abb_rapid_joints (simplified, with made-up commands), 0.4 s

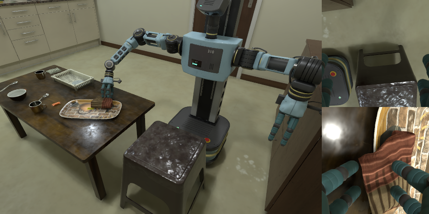R joints 68 100 -102 86 148 -37 -82, 423 -537 35, 59 32 -74, 65 37 67, 40, tips 19 -28 131, 19 28 131, -19 28 131, -19 -28 131. L joints 109 66 -91 77 -86 108 7, 489 445 278, 0 0 -100, 100 -9 0, 112, tips 19 66 131, 19 -66 131, -19 -66 131, -19 66 131. Torso joints 370. Camera 1128 350 705, -69 -44 -57, -54 84 1
T_ROB_R: MoveAbsJ [68.4,99.6,-101.5,86.3,148.2,-36.5,-81.9], v10, fine, tool0;
T_ROB_R: g_MoveTo 39.6;
T_ROB_R: Set_thumb [18.8,-28.1,131.1];
T_ROB_R: Set_index [18.6,27.7,131.2];
T_ROB_R: Set_middle [-18.6,27.6,130.9];
T_ROB_R: Set_ring [-18.6,-27.6,131.1];
T_ROB_L: MoveAbsJ [109.0,66.2,-90.6,77.2,-86.3,107.9,6.6], v10, fine, tool0;
T_ROB_L: g_MoveTo 111.7;
T_ROB_L: Set_thumb [18.6,66.1,131.0];
T_ROB_L: Set_index [18.6,-66.0,131.1];
T_ROB_L: Set_middle [-18.6,-66.0,131.1];
T_ROB_L: Set_ring [-18.6,66.1,131.0];
Set_torso [370.2];

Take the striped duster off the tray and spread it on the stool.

T_ROB_R: MoveAbsJ [68.1,99.1,-98.1,87.6,143.2,-36.7,-75.9], v50, fine, tool0;
T_ROB_R: g_MoveTo 40.0;
T_ROB_R: Set_thumb [18.8,-28.3,131.1];
T_ROB_R: Set_ring [-18.6,-27.8,131.1];
